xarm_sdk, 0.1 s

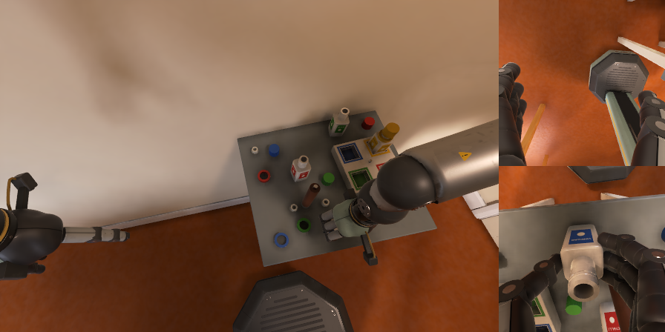R 358 -153 78, 0 0 -100, 3 100 0, 40, tips 0 -28 145, 23 26 146, 0 29 147, -23 26 146. L 412 380 277, 0 0 -100, 0 -100 0, 126, tips 0 76 145, 23 -74 147, 0 -74 147, -23 -74 147. Base. Camera 295 65 707, 41 -4 -91, -22 -97 -6
right.set_servo_cartesian([358.1, -153.3, 77.8, 179.9, -0.2, 178.1])
right.set_gripper_position(267)
right.move_thumb(0.0, -28.2, 144.6)
right.move_index(23.0, 25.8, 146.0)
right.move_middle(0.0, 29.0, 146.7)
right.move_ring(-23.0, 25.7, 145.6)
left.set_servo_cartesian([411.5, 380.4, 277.2, 179.9, 0.1, 0.0])
left.set_gripper_position(850)
left.move_thumb(0.0, 75.7, 144.9)
left.move_index(23.0, -74.1, 146.5)
left.move_middle(0.0, -74.1, 146.5)
left.move_ring(-23.0, -74.1, 146.5)
base.move(0.0, 0.0, 0.0)

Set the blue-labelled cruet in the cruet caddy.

right.set_servo_cartesian([364.6, -156.1, 111.0, 179.9, -0.2, 180.3])
right.set_gripper_position(168)
right.move_thumb(0.0, -20.7, 142.6)
right.move_index(23.0, 22.5, 145.2)
right.move_middle(0.0, 21.4, 145.0)
right.move_ring(-23.0, 23.4, 145.0)
left.set_servo_cartesian([411.4, 380.5, 277.3, 179.9, 0.1, 0.0])
base.move(0.0, -0.1, 0.0)
